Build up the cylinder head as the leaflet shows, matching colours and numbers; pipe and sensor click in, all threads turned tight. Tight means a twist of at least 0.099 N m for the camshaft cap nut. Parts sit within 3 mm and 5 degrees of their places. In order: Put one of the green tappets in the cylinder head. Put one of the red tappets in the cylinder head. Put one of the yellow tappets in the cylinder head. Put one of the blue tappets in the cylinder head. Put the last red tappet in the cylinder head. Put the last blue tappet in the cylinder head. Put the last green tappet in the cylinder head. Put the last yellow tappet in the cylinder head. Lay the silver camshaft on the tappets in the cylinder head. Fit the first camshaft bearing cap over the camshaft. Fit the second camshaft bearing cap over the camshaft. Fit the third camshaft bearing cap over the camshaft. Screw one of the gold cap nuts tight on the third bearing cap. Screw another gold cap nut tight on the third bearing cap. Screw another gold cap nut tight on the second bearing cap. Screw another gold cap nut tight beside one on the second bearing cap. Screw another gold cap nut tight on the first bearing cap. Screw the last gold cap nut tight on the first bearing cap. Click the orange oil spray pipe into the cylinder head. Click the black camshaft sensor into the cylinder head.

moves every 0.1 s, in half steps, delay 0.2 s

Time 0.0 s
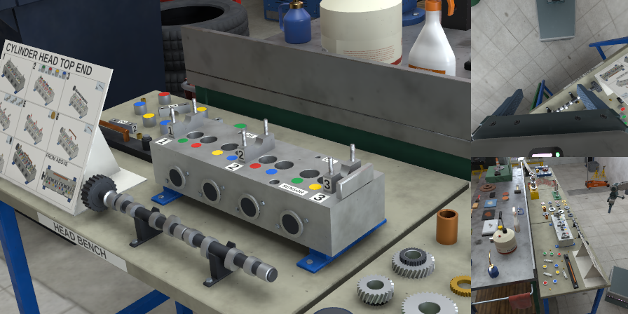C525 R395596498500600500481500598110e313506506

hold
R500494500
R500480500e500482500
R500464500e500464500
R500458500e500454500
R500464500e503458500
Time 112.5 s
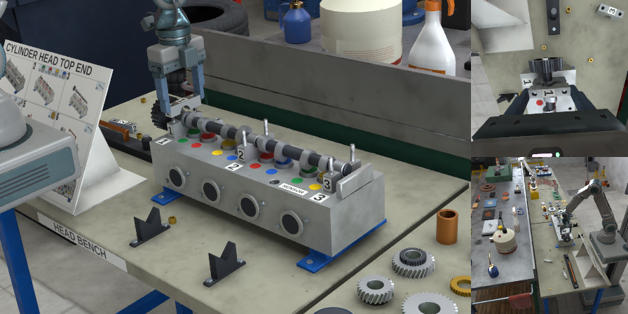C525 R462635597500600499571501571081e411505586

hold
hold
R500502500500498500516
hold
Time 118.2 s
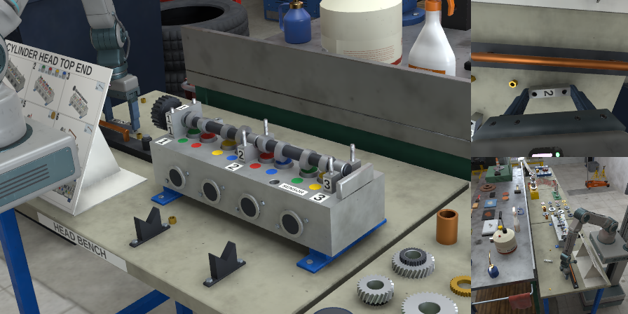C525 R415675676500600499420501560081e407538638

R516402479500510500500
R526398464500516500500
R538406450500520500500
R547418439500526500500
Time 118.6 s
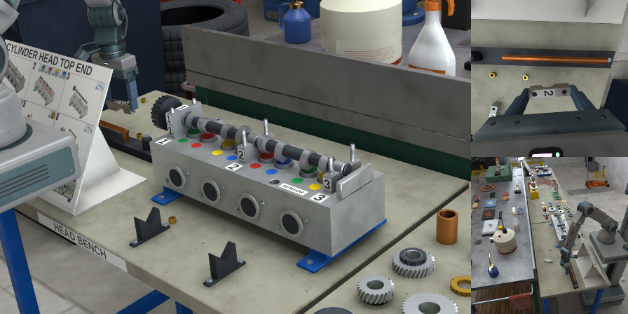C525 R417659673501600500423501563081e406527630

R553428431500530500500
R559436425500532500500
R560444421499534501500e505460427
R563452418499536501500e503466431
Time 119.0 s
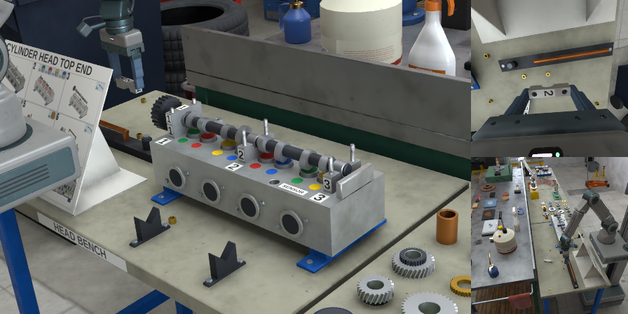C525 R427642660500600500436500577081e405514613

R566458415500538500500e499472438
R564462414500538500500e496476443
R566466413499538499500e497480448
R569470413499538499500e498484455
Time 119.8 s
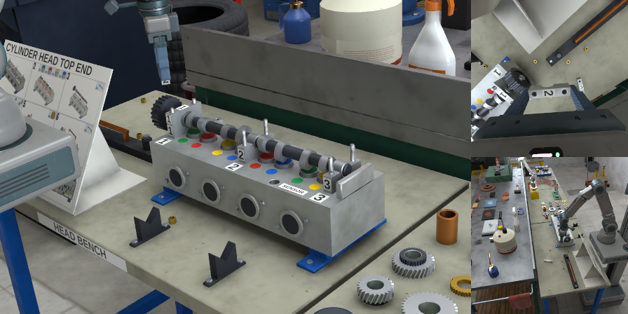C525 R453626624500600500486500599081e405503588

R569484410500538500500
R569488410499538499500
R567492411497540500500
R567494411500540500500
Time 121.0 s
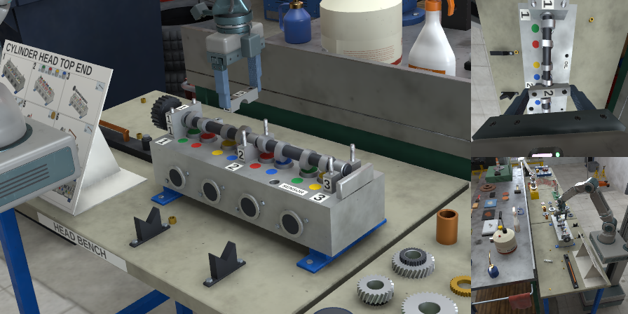C525 R492623569500600500563500578081e424509574

R507516490
hold
hold
hold
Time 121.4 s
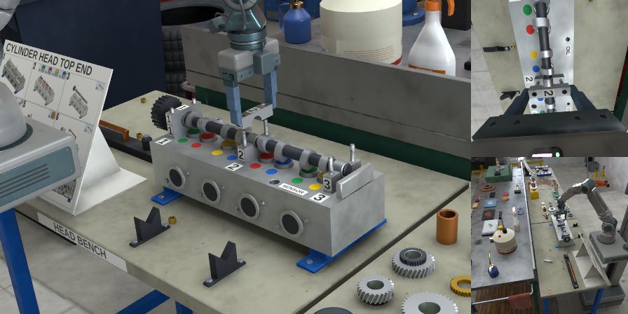C525 R498629561500600500571500570081e430514573

hold
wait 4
R500504500
R500508503
R500514503
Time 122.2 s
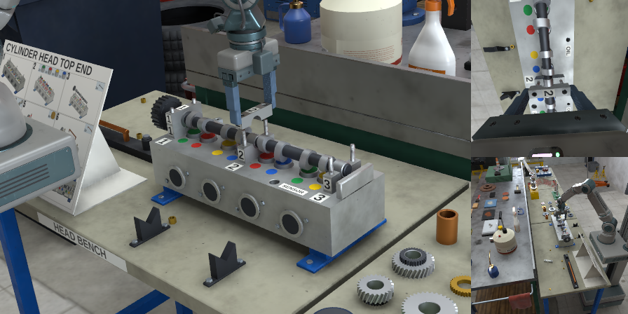C525 R498628561500600500571500570081e430514573

R500516500
R500522500
R500528500
R500532500
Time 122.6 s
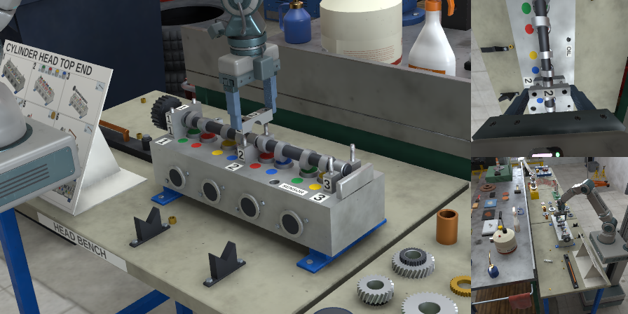C525 R498632562500600500571500570081e432515573

R500530500
R500520500
hold
hold
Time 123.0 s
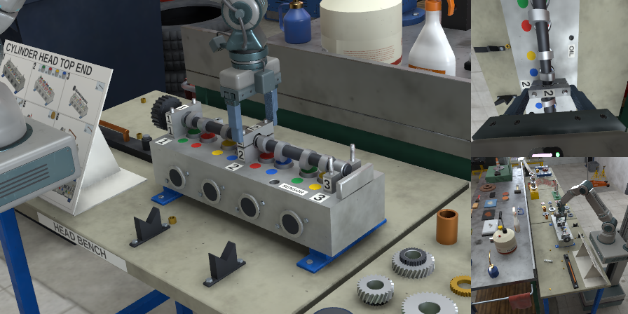C525 R497638562500600500571500570081e435518573

R500502500500500500516
hold
hold
hold
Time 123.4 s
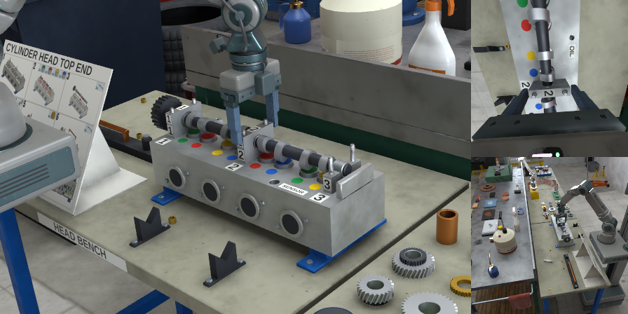C525 R497638562499600500571501570096e435518573

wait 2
R497466511500502500500
R491436528500504500500
R480430560499506499500
R472448587500508500500
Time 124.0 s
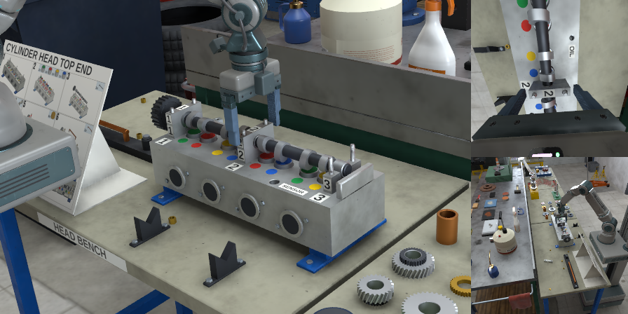C525 R497636562499600500571500570097e434517574

R468472605500510500500
R463492609500510500500
R463506612500510500500e478498540
R465514611500510500500
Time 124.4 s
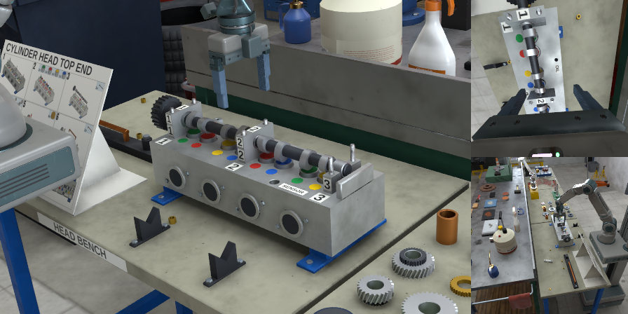C525 R494625576500600500574500567097e424511581

R466522609500510500500
R465528608501512501500
R465532608501512501500
R466536607500510500500
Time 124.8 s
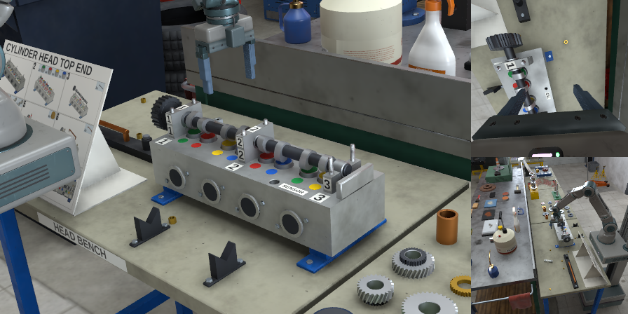C525 R486627602501600499580500560097e420511590

R468540605500510500500
R466544604500510500500
R468548602500510500500
R468552600501508499500
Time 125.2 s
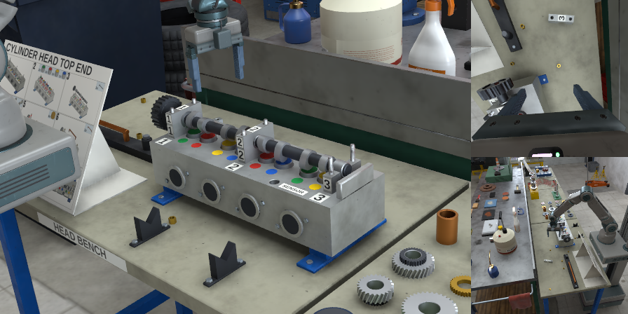C525 R479635625500600499584501553097e420515603

R469556598501508499500
R471560594500510500500
R472568590501510501500
R472574581501508501500
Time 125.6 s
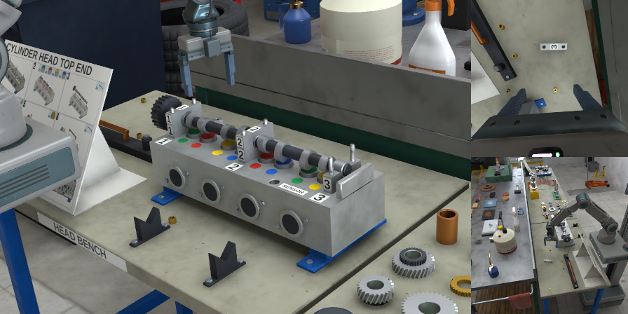C525 R473646646500600499588500548097e419524617

R480574560501506499500
R488566539
R494542517
hold
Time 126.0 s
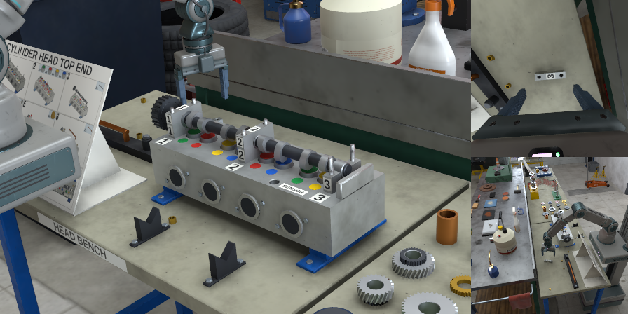C525 R469661663500600499591501542097e419537630

hold
hold
hold
hold
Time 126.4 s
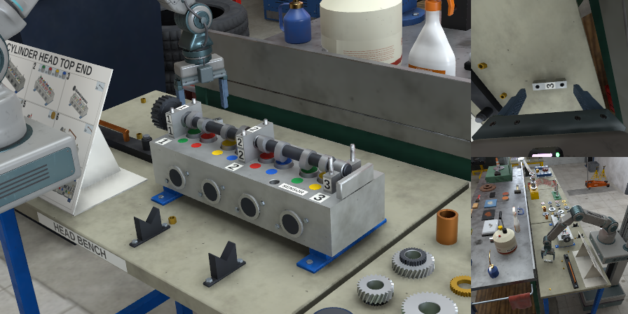C525 R468666665501600499591500542097e420541632

hold
hold
R501500499
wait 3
R500522500
R500542500
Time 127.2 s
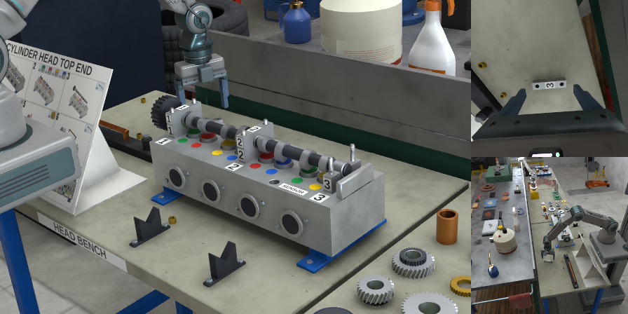C525 R468666665501600499591500542097e420540632

R500548500
R500536500501500501500
R500518500
R500506500
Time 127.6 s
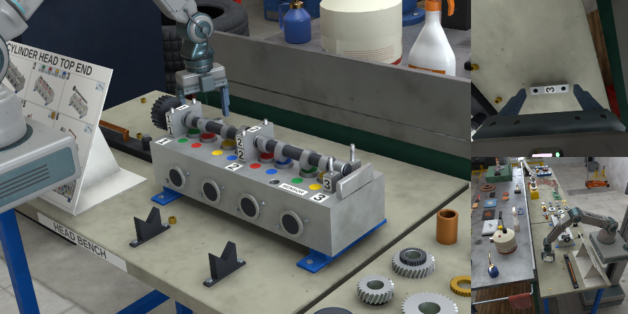C525 R468673665500600499591500542097e422545634

hold
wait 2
R500500500500500500479
hold
hold
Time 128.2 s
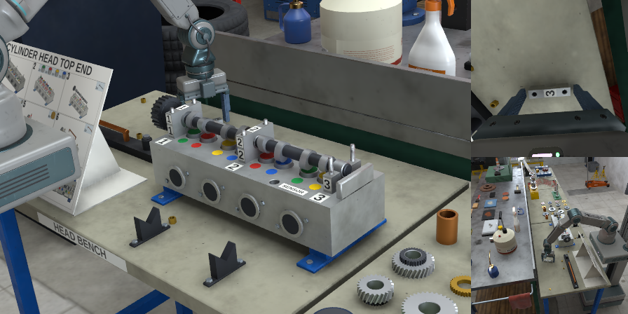C525 R468675665500600500591500542097e423547634

hold
hold
R500500500500500500493
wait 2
R506472489500492500500
R512444475500482500500
R525426451500466500500
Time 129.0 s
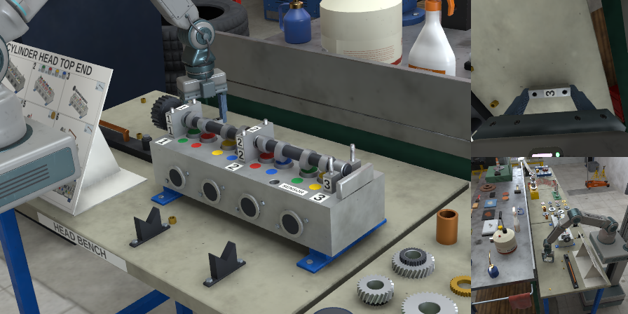C525 R468675665500600500591500542081e423547634

R536428430500450500500
R545434416500440500500e533442419
R545440411500436500500e533448416
R546444409499434499500e530456416
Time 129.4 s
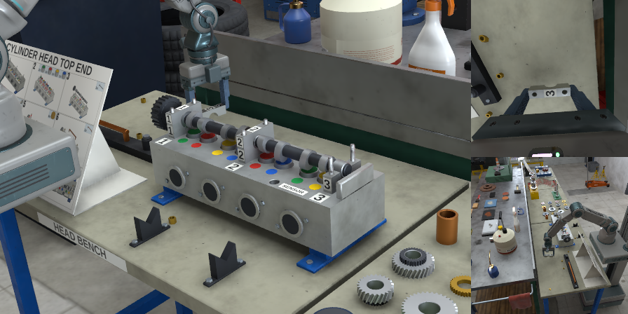C525 R472662656500600500578500562081e425536624

R546448409497432500500e526462414
R548452405499430501500e525468416
R549456404500430500500e522472416
R549458404500430500500
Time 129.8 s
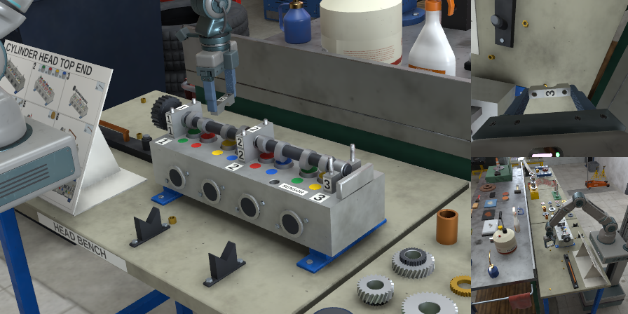C525 R481650636500600499541500591081e431526606

R548458405500430500500
R549460404500428500500
R549462404500428500500
R551464402500428500500
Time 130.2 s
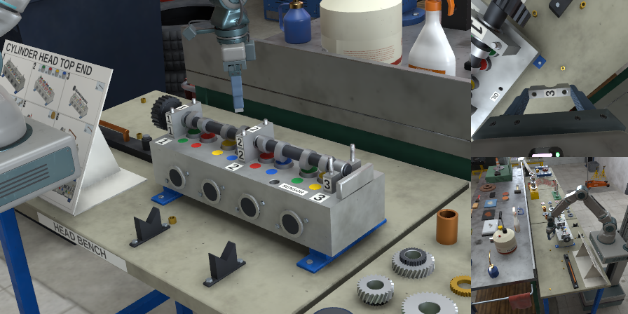C525 R491641616500600500491500600081e435521588

R549464401500428500500
R549466401499428499500
R549468401499426499500
R549470401500426500500
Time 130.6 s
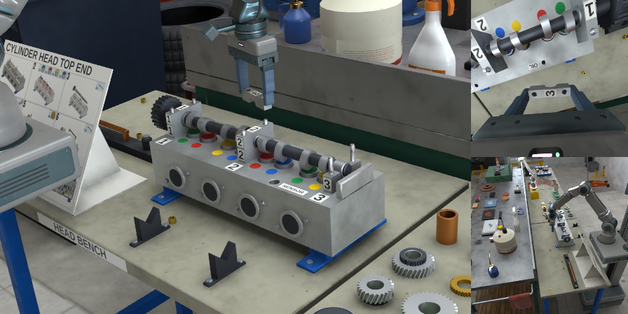C525 R499635598500600500448500586081e437519572

R551472399500426500500
R551472399500426500500
R551474399499426499500
R551478399499426499500
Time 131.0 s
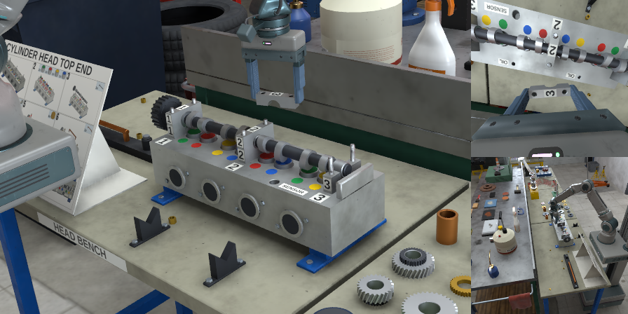C525 R511627574500600500409500541081e438521557

R551482399500424500500
R551486399500424500500
R552492398500424500500
R551502399499426499500
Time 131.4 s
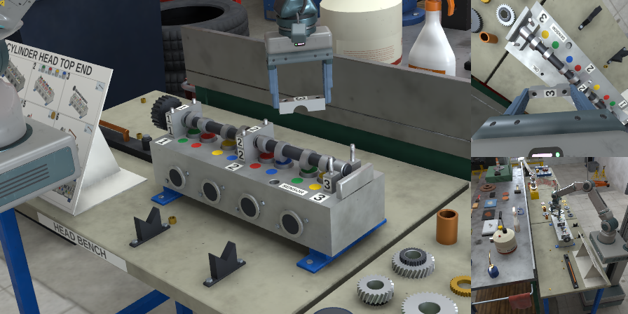C525 R521623553500600500401500488081e441527543

R548514405500430500500
R534532432500448500500
R518542461499470499500e516544474
R506530486499488499500
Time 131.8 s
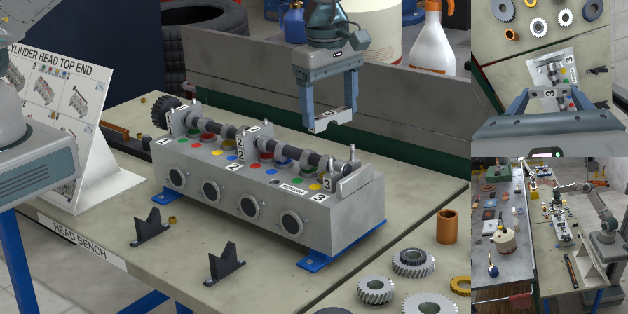C525 R531623532499600500420499440081e447539532

hold
R501500501
hold
hold
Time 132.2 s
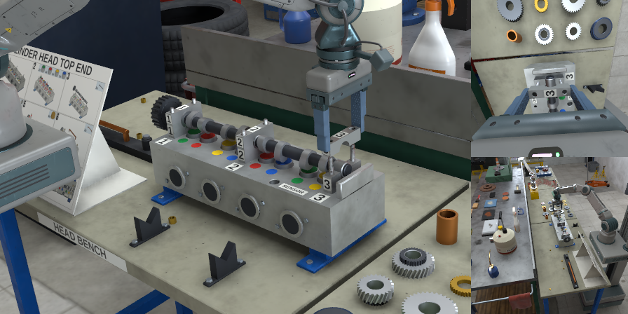C525 R533629526499600500429499429081e449545528

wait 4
R499502501
R499508501
R499512501
R500516500
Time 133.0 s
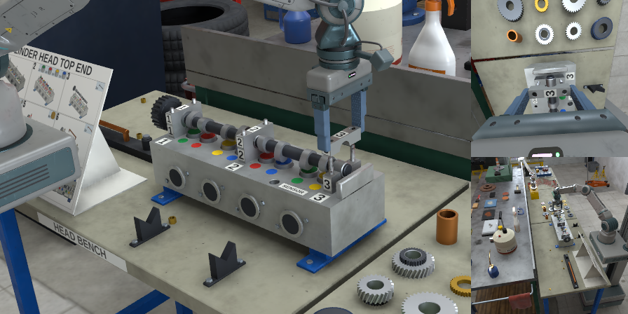C525 R533629527499600500429499430081e449545528

R500522500
R500530500
R500534500
R500532500
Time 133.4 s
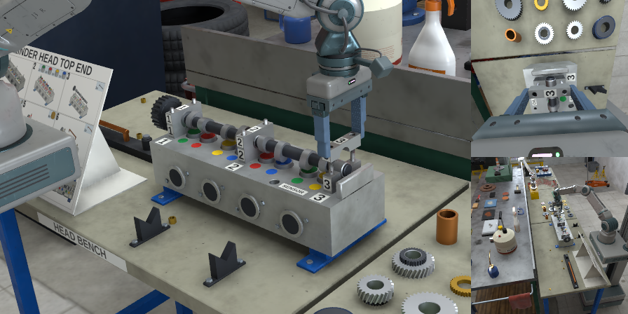C525 R533632527499600500429499430081e449547528

R499518501
R499506501
hold
hold
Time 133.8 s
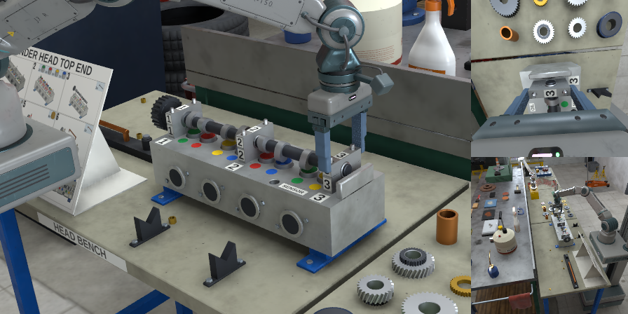C525 R533638527499600500429499430081e451549528

R500500500500498500516
hold
R500500500500500500500
hold
hold
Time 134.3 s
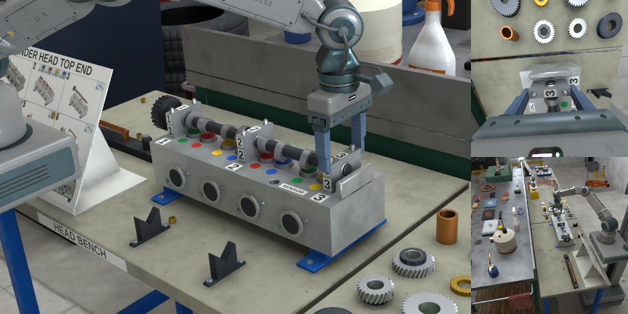C525 R533638527499600500430499429081e451549528

hold
R500494500
R500482500
R500470500
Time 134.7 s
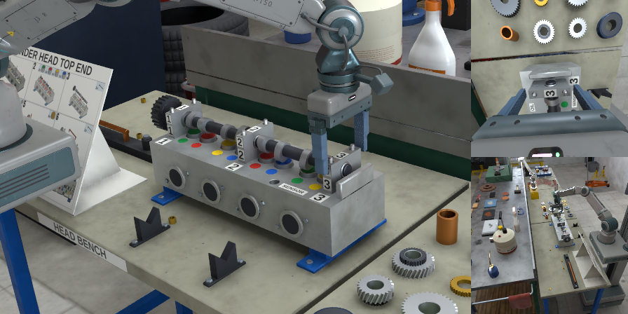C525 R533639527499600500429499429097e451549528

R500462500
R499468501
R499482501
hold
